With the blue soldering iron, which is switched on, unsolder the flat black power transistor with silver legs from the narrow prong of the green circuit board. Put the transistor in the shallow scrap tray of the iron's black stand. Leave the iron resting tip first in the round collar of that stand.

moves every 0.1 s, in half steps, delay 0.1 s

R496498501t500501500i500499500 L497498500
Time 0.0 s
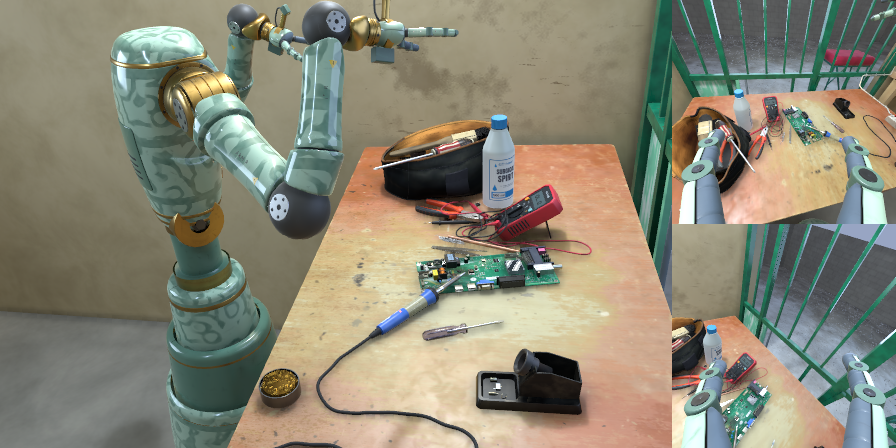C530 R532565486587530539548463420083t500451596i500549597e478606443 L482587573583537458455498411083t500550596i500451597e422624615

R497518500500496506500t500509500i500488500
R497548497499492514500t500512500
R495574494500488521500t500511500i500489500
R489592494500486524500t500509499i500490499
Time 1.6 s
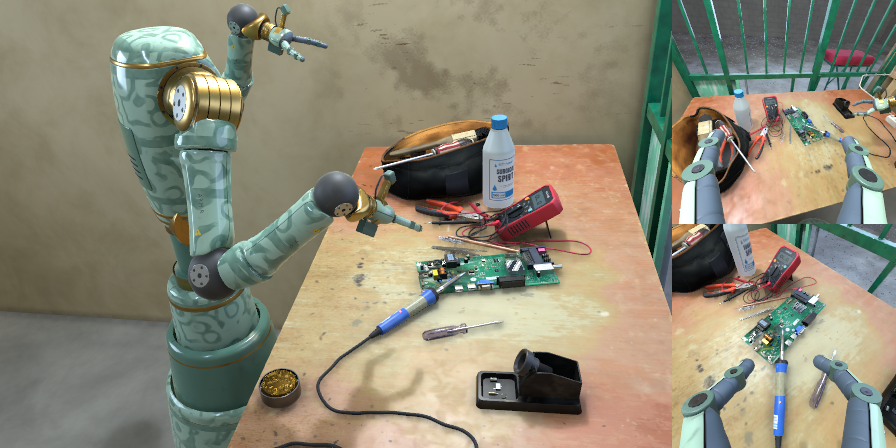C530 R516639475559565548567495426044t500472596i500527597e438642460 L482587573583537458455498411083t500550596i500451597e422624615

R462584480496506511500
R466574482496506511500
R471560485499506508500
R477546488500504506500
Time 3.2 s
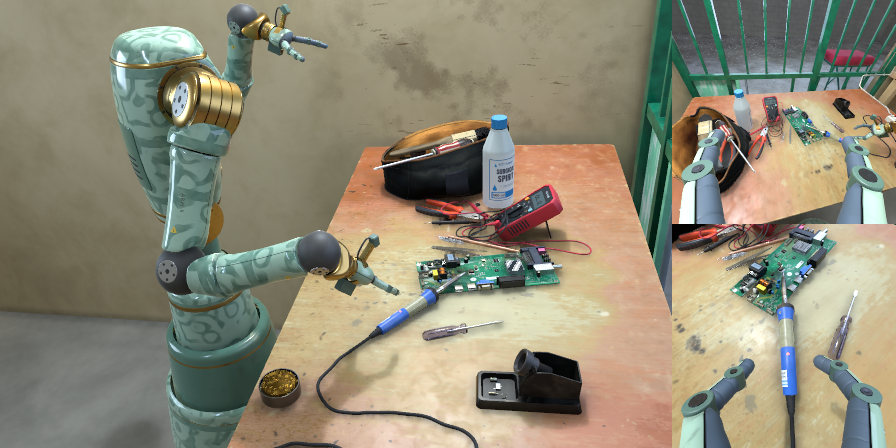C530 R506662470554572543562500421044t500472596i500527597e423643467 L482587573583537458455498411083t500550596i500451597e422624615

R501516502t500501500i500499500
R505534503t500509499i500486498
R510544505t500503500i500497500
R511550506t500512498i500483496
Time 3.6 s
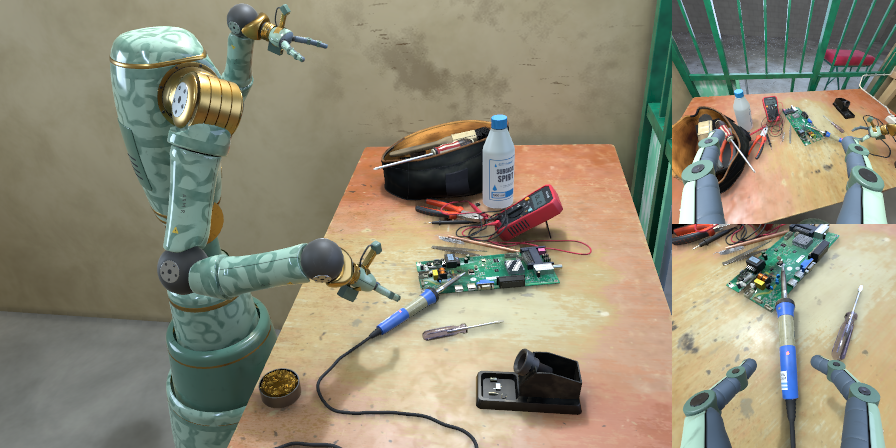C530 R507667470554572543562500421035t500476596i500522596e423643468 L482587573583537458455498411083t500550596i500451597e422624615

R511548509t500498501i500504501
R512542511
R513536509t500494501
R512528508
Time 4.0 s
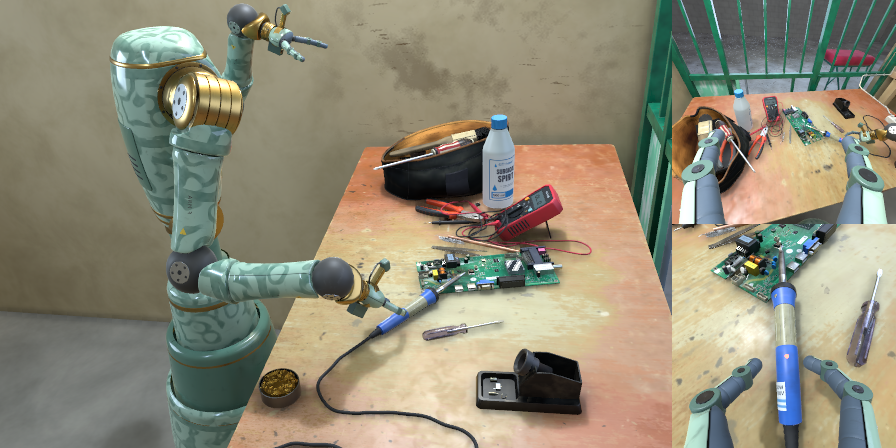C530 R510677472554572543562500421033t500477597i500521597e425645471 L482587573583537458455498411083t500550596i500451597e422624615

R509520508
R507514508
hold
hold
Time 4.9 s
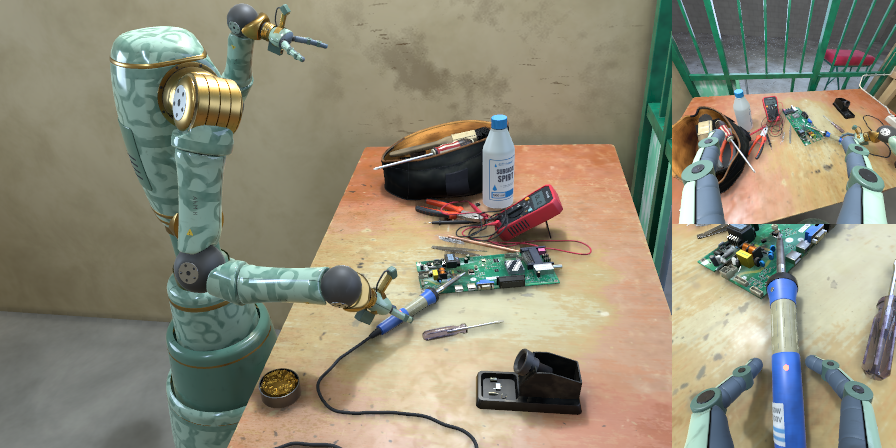C530 R512682474554572543562500421029t500480597i500520597e428647473 L482587573583537458455498411083t500550596i500451597e422624615

Rt500505500i500494500
Rt500505500i500494500
Rt500505500i500494500
Rt500505500i500494500
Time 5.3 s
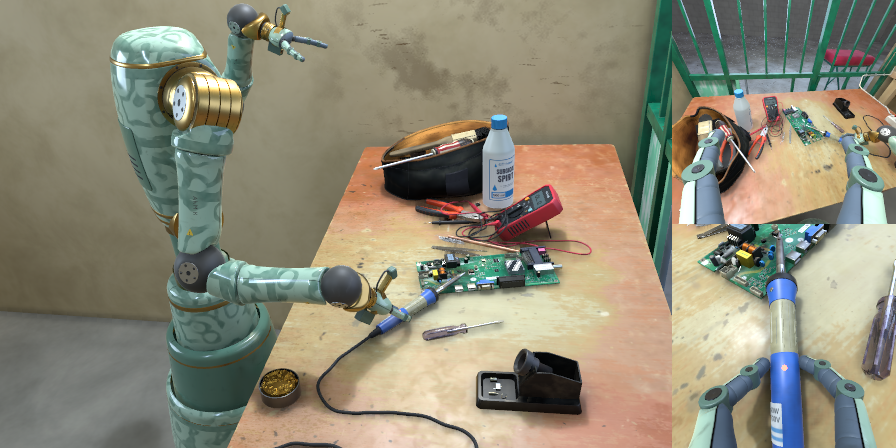C530 R512682474554572543562500421018t500486597i500514597e428647473 L482587573583537458455498411083t500550596i500451597e422624615

Rt500502500i500498500
Rt500514494i500478489
Rt500526483i500464471
Rt500532474i500460456
R497486500i500461458
R499466498499498498500
R503456495495494497500t500530476
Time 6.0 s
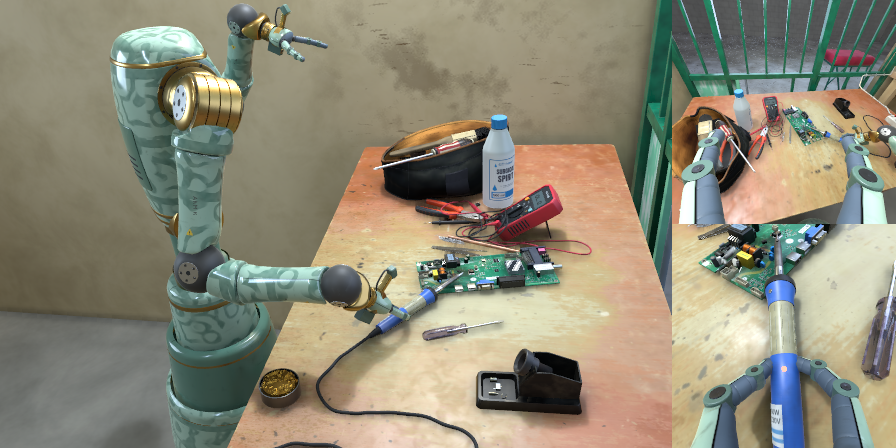C530 R512680474554572543562500422012t500489595i500512596e428646472 L482587573583537458455498411083t500550596i500451597e422624615

R508460488486486493500t500529477
R513468484481480490500
R514476483477476488500
R516480481475476487500
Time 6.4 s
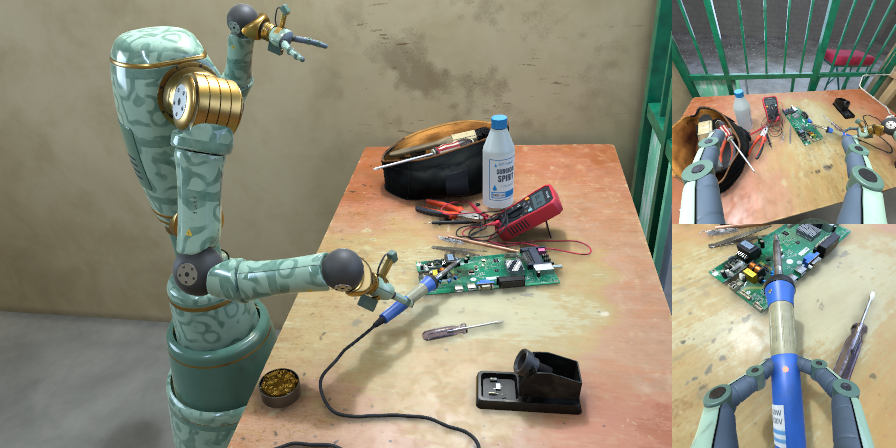C530 R515672471554574541570488430012t500489595i500512596e430644466 L482587573583537458455498411083t500550596i500451597e422624615

R517478483475476487500
R518478487475476487500
R518476490474476488500
R516474491475474490500
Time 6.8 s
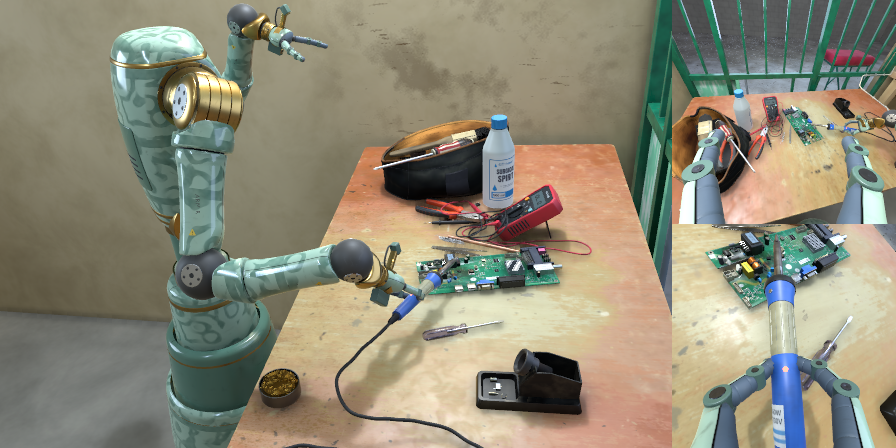C530 R519668468554576537579469448012t500489595i500512596e434641460 L482587573583537458455498411083t500550596i500451597e422624615

R518472493477474488500
R517472496475476487500
R517472498475476487500
R517470501475476487500
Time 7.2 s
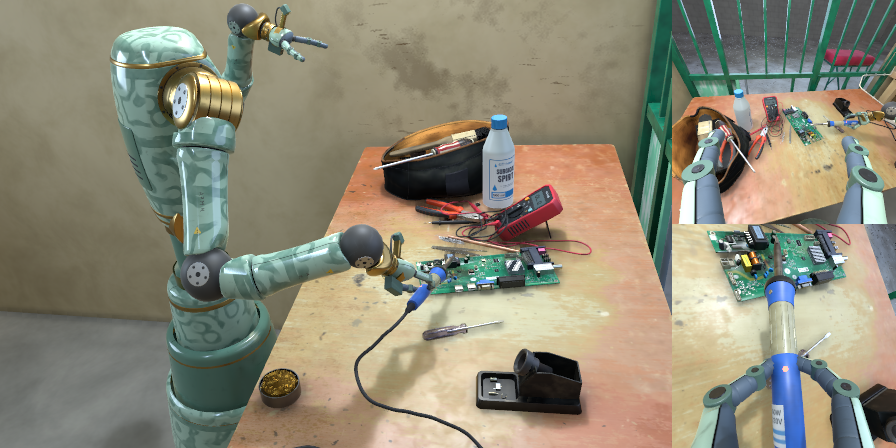C530 R522663467554578533584456467012t500489595i500512596e437639456 L482587573583537458455498411083t500550596i500451597e422624615

R518468503475476487500
R517468504475476490500
R515468508475474490500
R515470511475474487500
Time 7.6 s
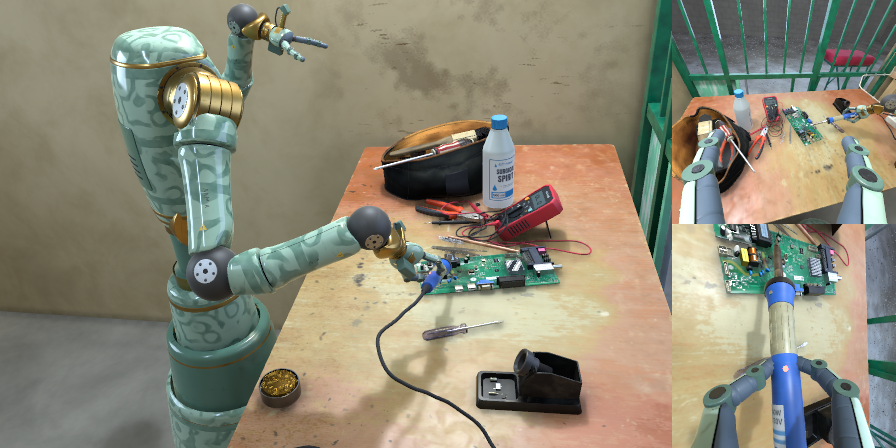C530 R527657467555579528583445492012t500489595i500512596e441636451 L482587573583537458455498411083t500550596i500451597e422624615

R512472514475476487500
R510474518475476487500
R510476521477474488500
R508478522477476488500
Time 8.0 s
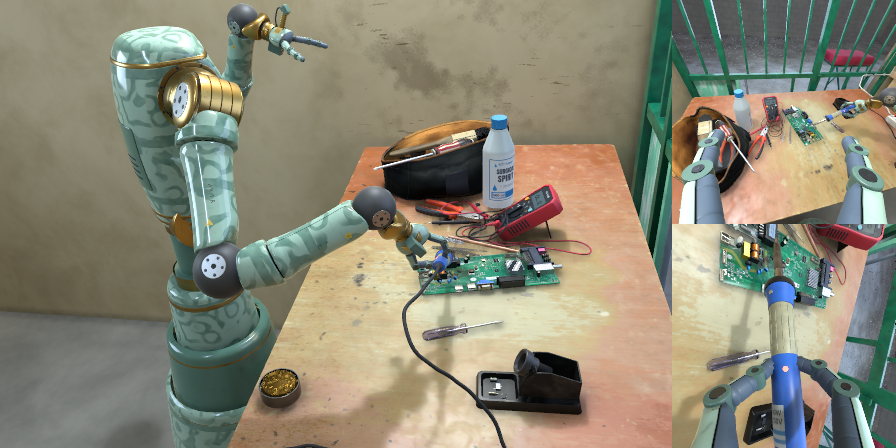C530 R530651471558578524575438521012t500489595i500512596e446631447 L482587573583537458455498411083t500550596i500451597e422624615

R508478525475476487500
R505478527475476487500t500529478i500461457
R504478529474476488500
R502478530474476488500
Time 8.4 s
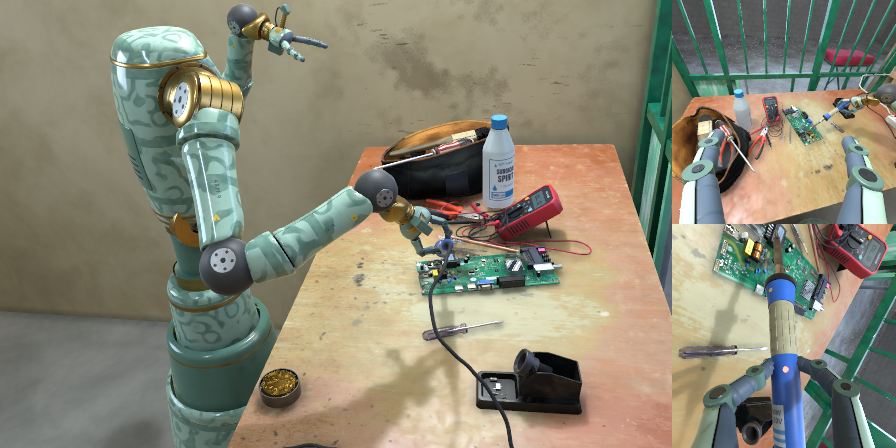C530 R532647476561577520564438546012t500489595i500512596e450628444 L482587573583537458455498411083t500550596i500451597e422624615

R502478533475474487500
R498480534477476488500
R496484532478478490500
R496488530481480490500
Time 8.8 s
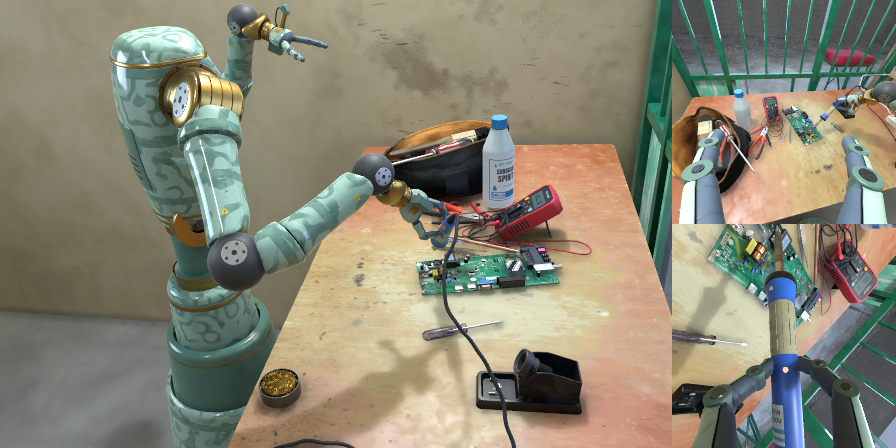C530 R533643483564575518548443567012t500489595i500512596e454625443 L482587573583537458455498411083t500550596i500451597e422624615

R498494525484482490500
R497502521486486493500
R497508515489490496500
R498508510495494497500
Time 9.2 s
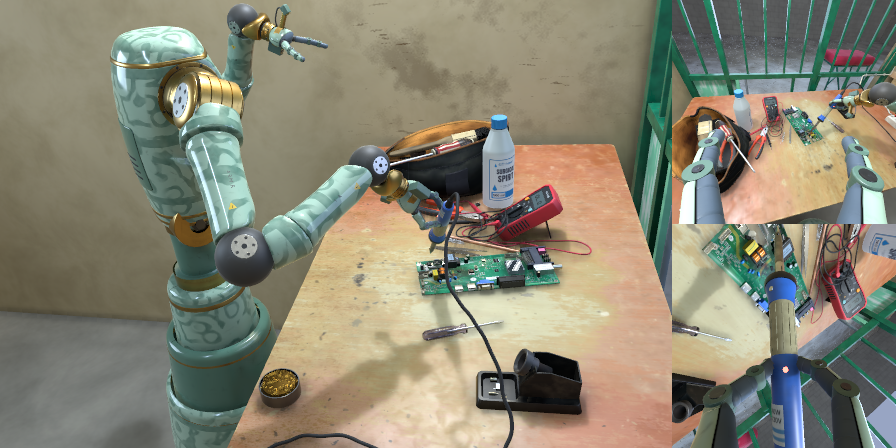C530 R533643488566573517536449578012t500489595i500512596e456624442 L482587573583537458455498411083t500550596i500451597e422624615

hold
R497500500
hold
hold
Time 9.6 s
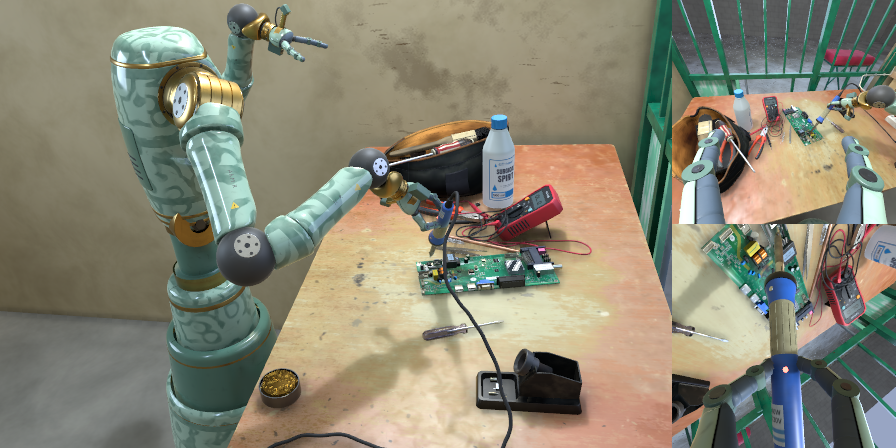C530 R533644489566573517534450580012t500489595i500512596e456624442 L482587573583537458455498411083t500550596i500451597e422624615

hold
R498504501
R503510503
R504512505497500500500
R503512503
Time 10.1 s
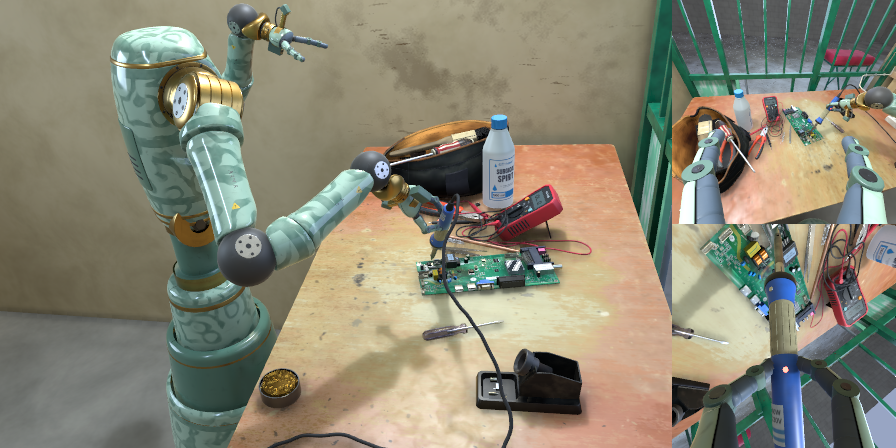C530 R534646489566573516534451580012t500489595i500512596e457625443 L482587573583537458455498411083t500550596i500451597e422624615

R503512503500500500500
R503510503
R500506503
R498502501
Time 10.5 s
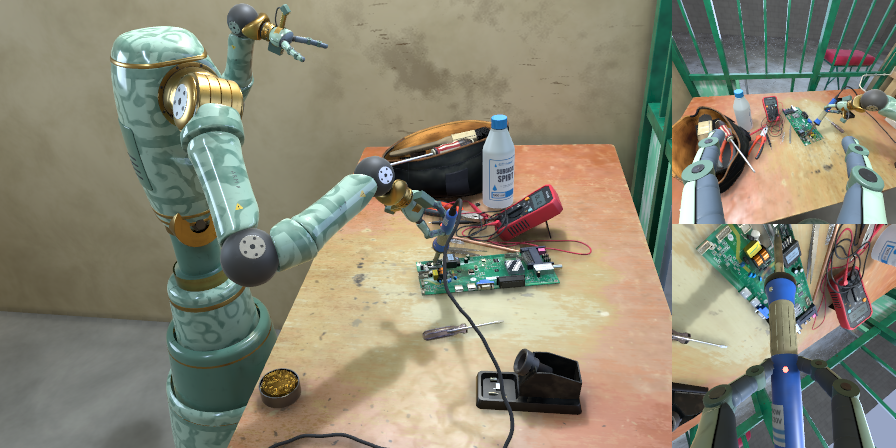C530 R535649490566573517535451580012t500489595i500512596e457625444 L482587573583537458455498411083t500550596i500451597e422624615

R496502501
R496504501
hold
R497502500
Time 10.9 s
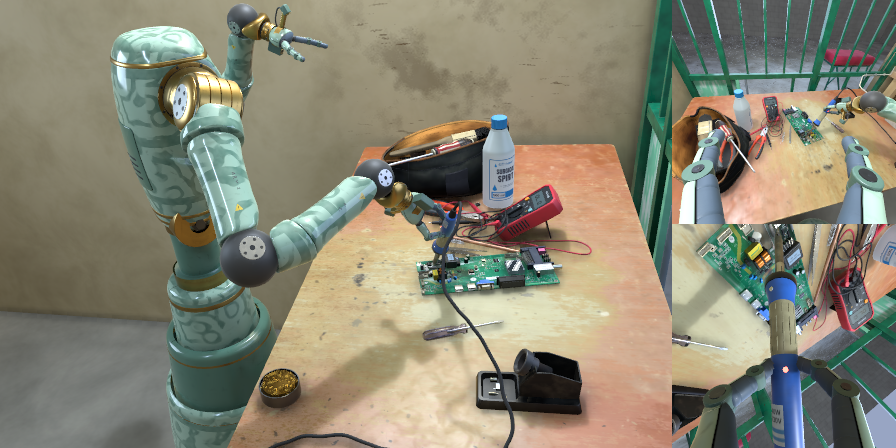C530 R535650490566573517535451580012t500489595i500512596e457626444 L482587573583537458455498411083t500550596i500451597e422624615

R497502497
hold
hold
R496500498
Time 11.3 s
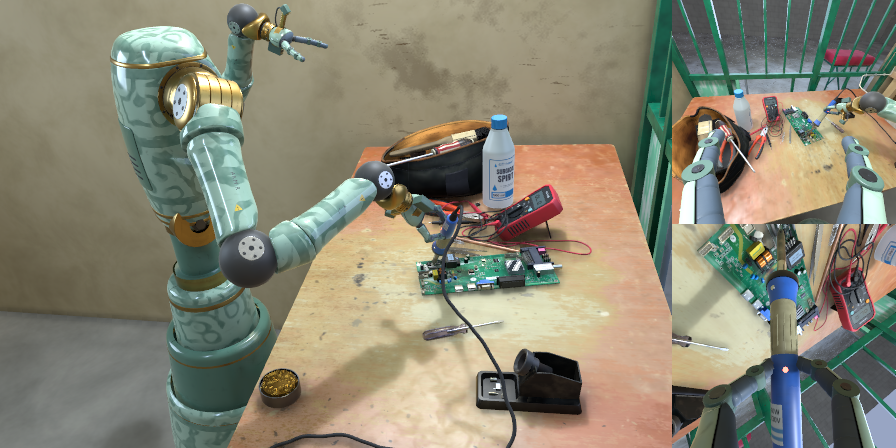C530 R535650489566573517535451580012t500489595i500512596e457626444 L482587573583537458455498411083t500550596i500451597e422624615

hold
hold
hold
hold
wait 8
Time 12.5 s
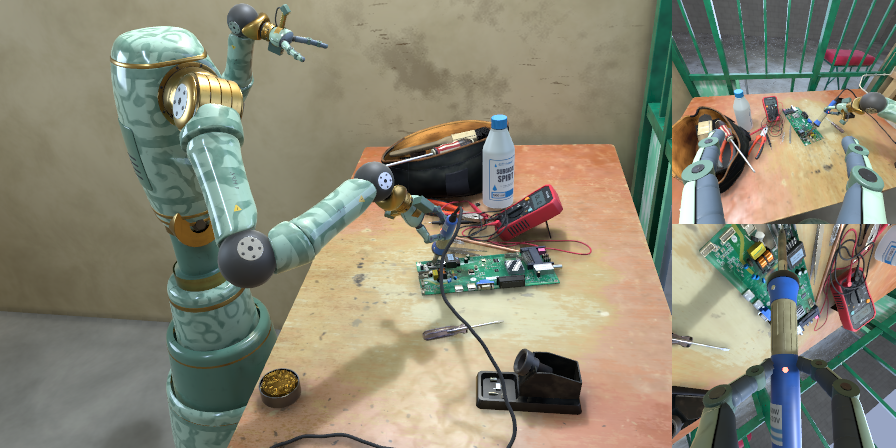C530 R535650489566573517535450580012t500489595i500512596e456626444 L482587573583537458455498411083t500550596i500451597e422624615

hold
hold
hold
hold
hold
hold
hold
Rt500529479i500461456
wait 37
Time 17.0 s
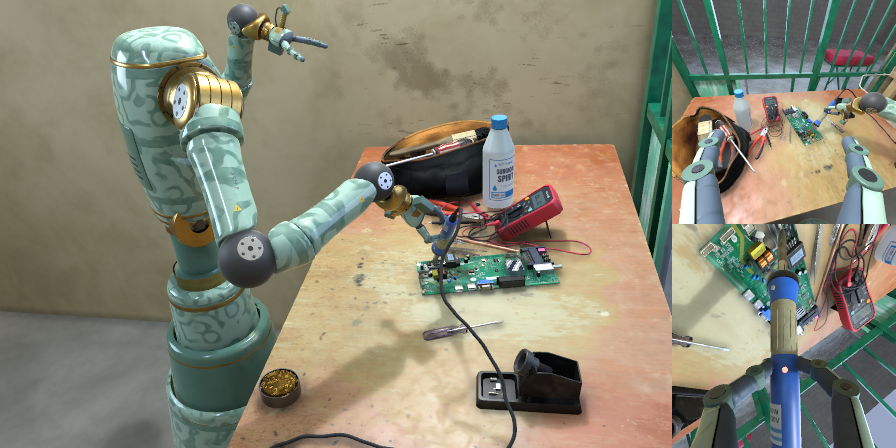C530 R535651489566573517535451580012t500489595i500512596e456626444 L482587573583537458455498411083t500550596i500451597e422624615

hold
hold
hold
hold
hold
hold
hold
hold
hold
hold
hold
hold
hold
hold
hold
hold
hold
hold
hold
hold
hold
hold
hold
hold
hold
hold
hold
hold
hold
hold
hold
hold
hold
hold
hold
Rt500529479i500462455
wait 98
R497498503
R496498501
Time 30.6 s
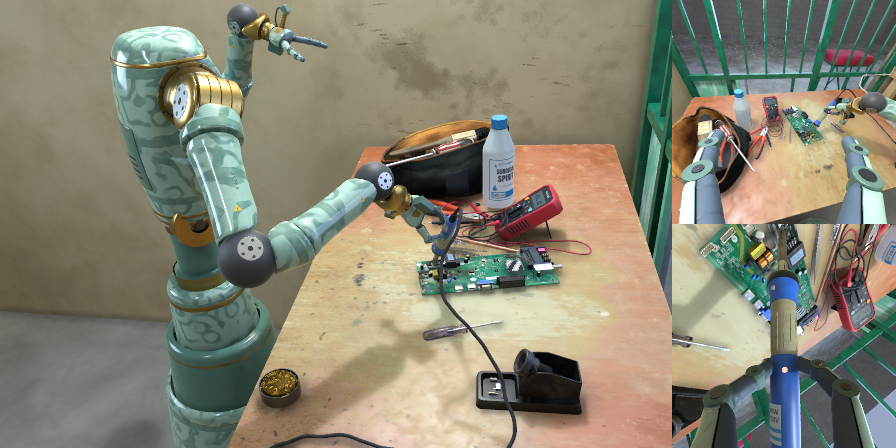C530 R535651489566573517535451580012t500489595i500512596e456626444 L482587573583537458455498411083t500550596i500451597e422624615

R496498501
R496498501
R496498501
R496498501
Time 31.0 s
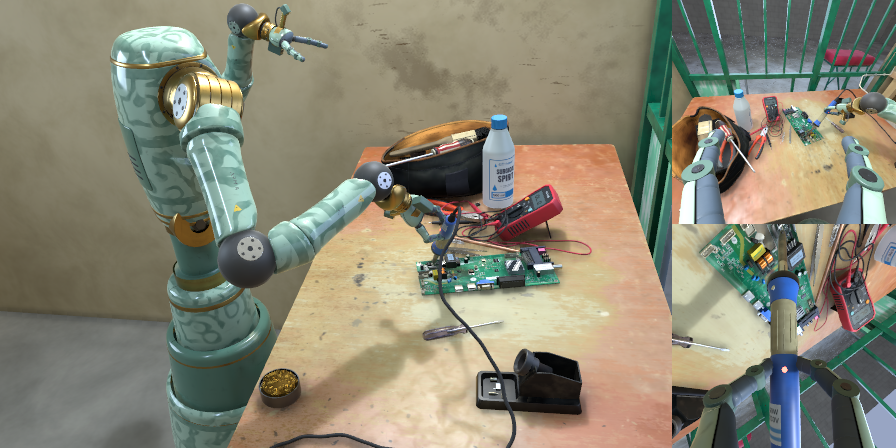C530 R534650490566573517535450580012t500489595i500512596e456626444 L482587573583537458455498411083t500550596i500451597e422624615

R496498501
R496498501
R496498501
R496498501
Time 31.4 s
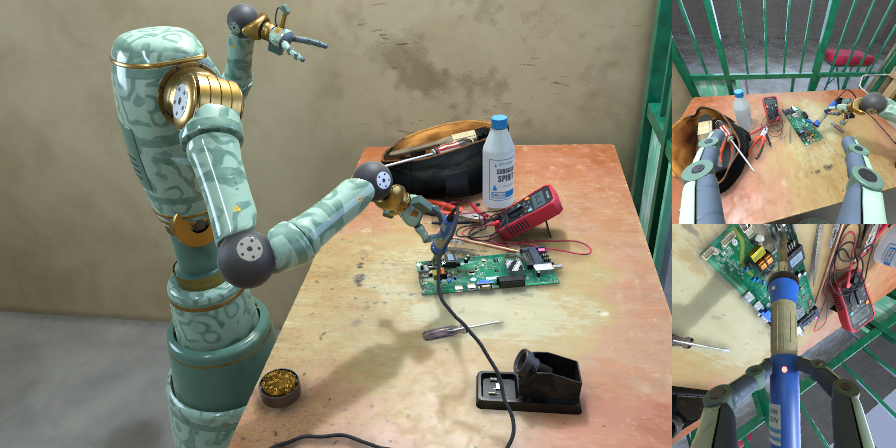C530 R534650490566573517535450580012t500489595i500512596e456626444 L482587573583537458455498411083t500550596i500451597e422624615

hold
hold
hold
hold
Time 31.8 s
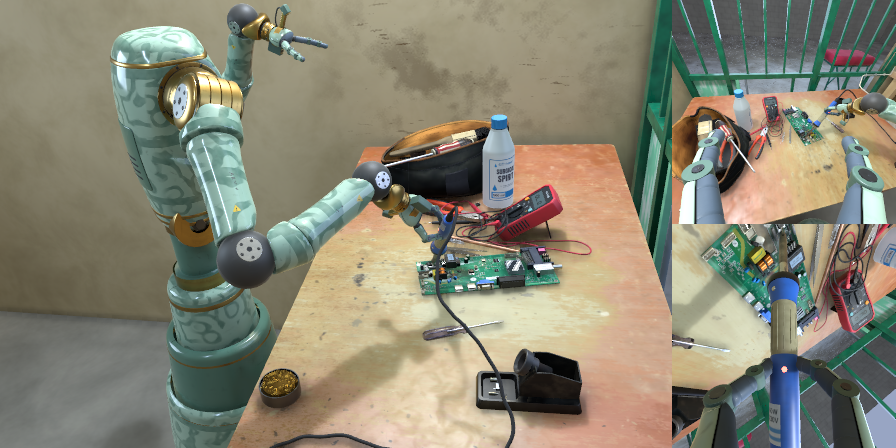C530 R534650490566573517535450580012t500489595i500512596e456626444 L482587573583537458455498411083t500550596i500451597e422624615

hold
hold
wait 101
R494498500
hold
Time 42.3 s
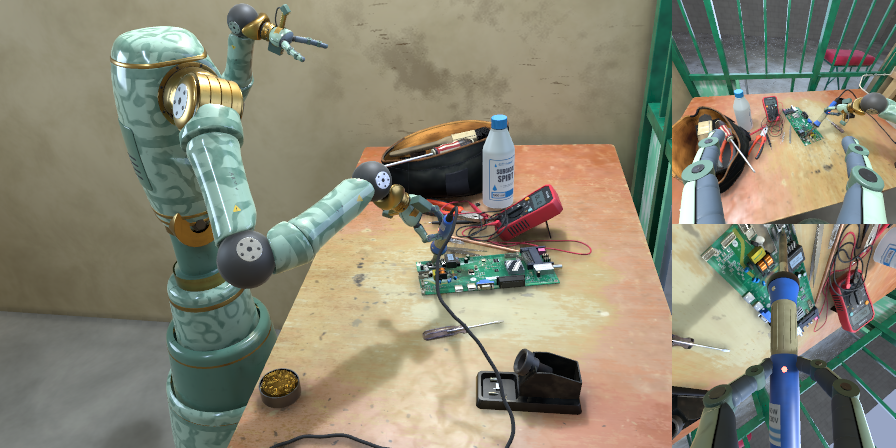C530 R534650490566573517535450580012t500489595i500512596e456626444 L482587573583537458455498411083t500550596i500451597e422624615

hold
R496498501
R494496500
R494496500
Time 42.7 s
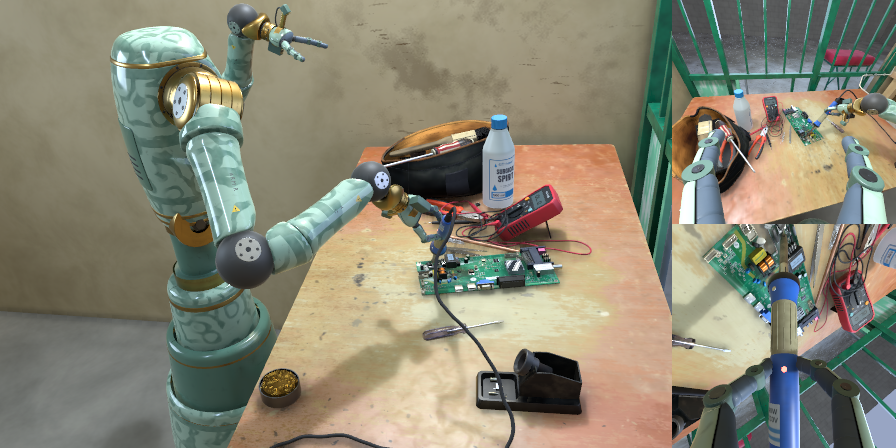C530 R533650490566573517535450580012t500489595i500511596e455626444 L482587573583537458455498411083t500550596i500451597e422624615

hold
R494498500
hold
hold
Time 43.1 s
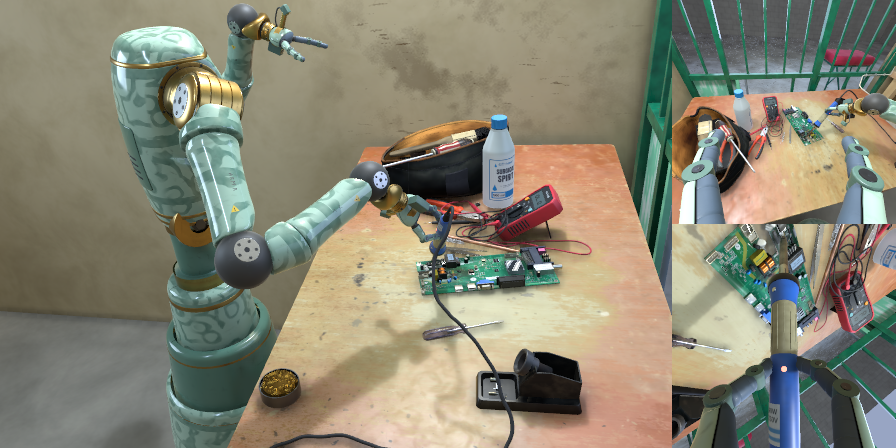C530 R532650490566573517535450580012t500489595i500511596e455626444 L482587573583537458455498411083t500550596i500451597e422624615

R496498501
hold
hold
hold
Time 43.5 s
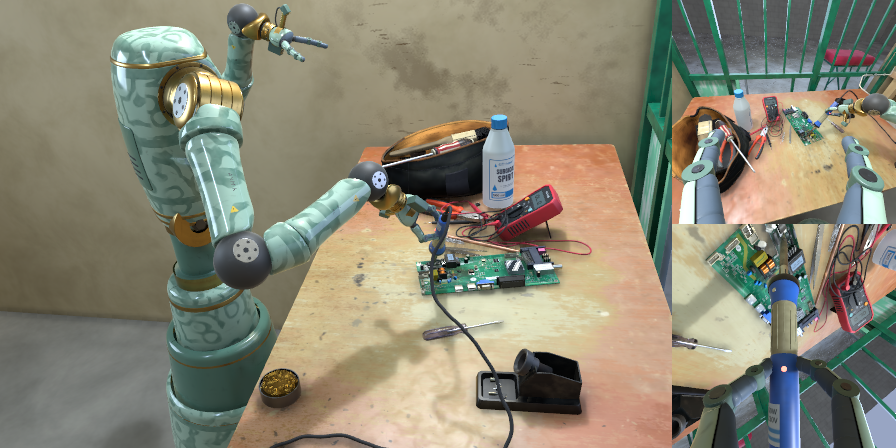C530 R532650490566573517535450580012t500489595i500511596e454626444 L482587573583537458455498411083t500550596i500451597e422624615

hold
hold
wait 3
R497500500
hold
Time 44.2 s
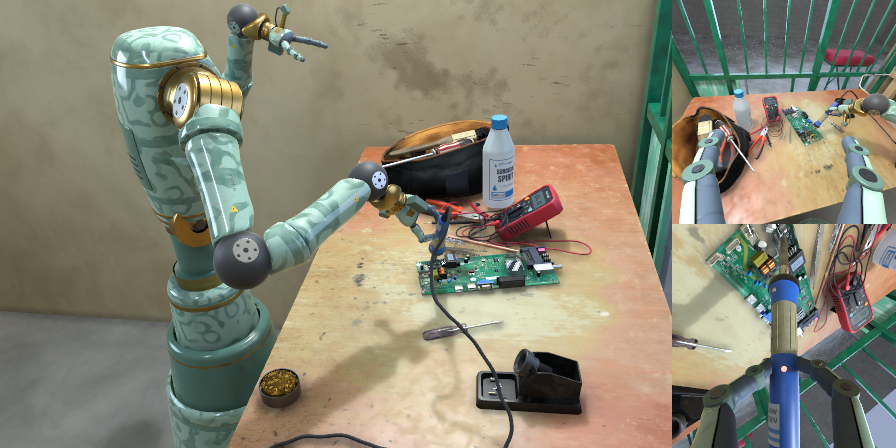C530 R532650490566573517535450580012t500489595i500511596e454626444 L482587573583537458455498411083t500550596i500451597e422624615

R497500497
hold
R497500500
hold
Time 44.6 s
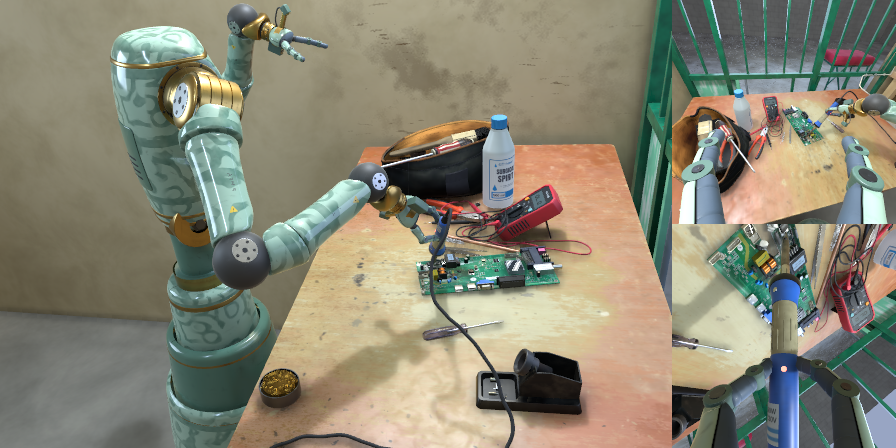C530 R532651489566573517535450580012t500488595i500511596e454626443 L482587573583537458455498411083t500550596i500451597e422624615

hold
hold
hold
hold
hold
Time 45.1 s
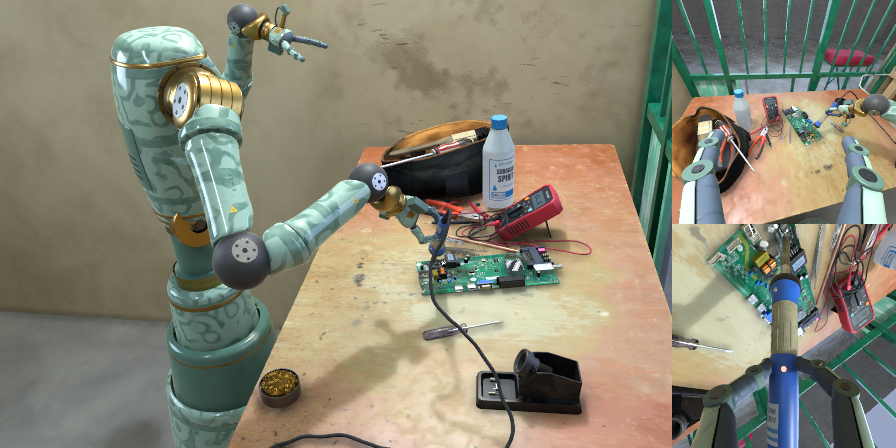C530 R532651489566573517535450580012t500488596i500511596e454626444 L482587573583537458455498411083t500550596i500451597e422624615

hold
hold
hold
hold
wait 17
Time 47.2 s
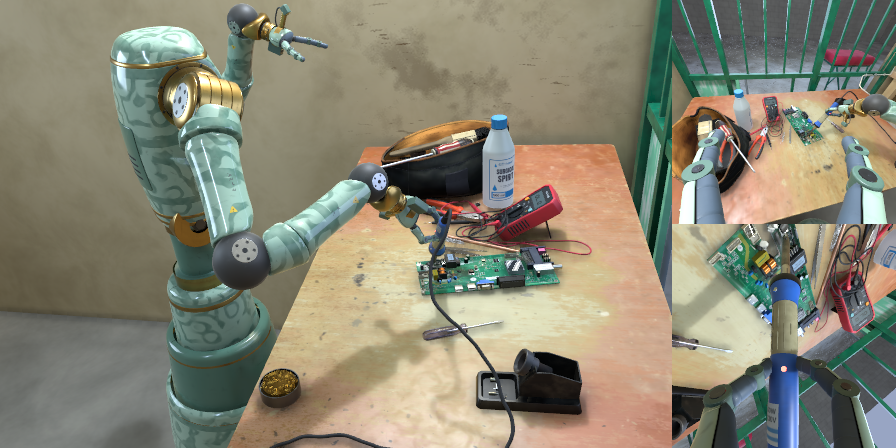C530 R532651489566573517535450580012t500488596i500511596e454626444 L482587573583537458455498411083t500550596i500451597e422624615

hold
hold
hold
hold
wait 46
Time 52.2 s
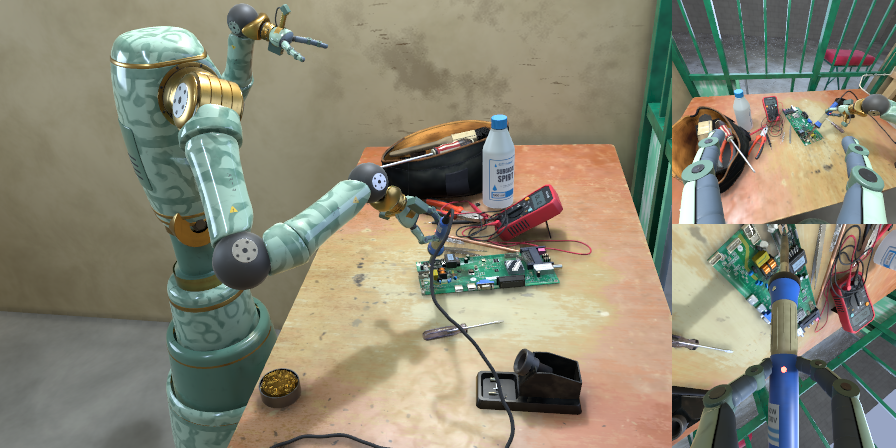C530 R532651489566573517535450580012t500489595i500511596e454626444 L482587573583537458455498411083t500550596i500451597e422624615

hold
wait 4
R496484498501502502500
R495470494504506502500e501500502
R494460484510510502500
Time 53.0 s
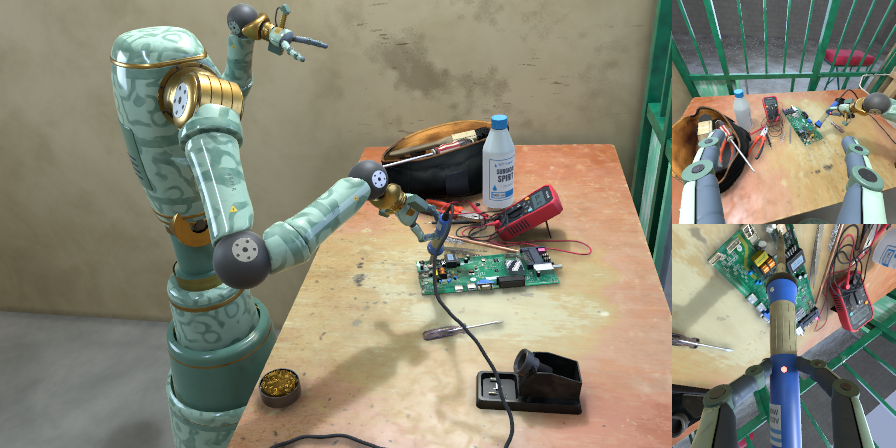C530 R532649489566573516536450579012t500489595i500511596e454626443 L482587573583537458455498411083t500550596i500451597e422624615

R492458472515516505500
R490480464521520509500
R492506460523524509500
R490518458525526507500
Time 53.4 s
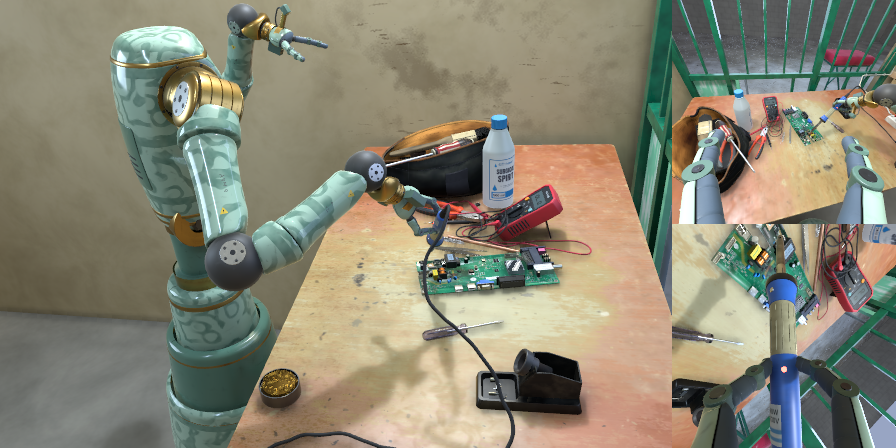C530 R531644482564575518550442564012t500489595i500511596e450627443 L482587573583537458455498411083t500550596i500451597e422624615

R489520459525526507500
R486522462523526509500
R486522465525526510500
R484522466525526510500
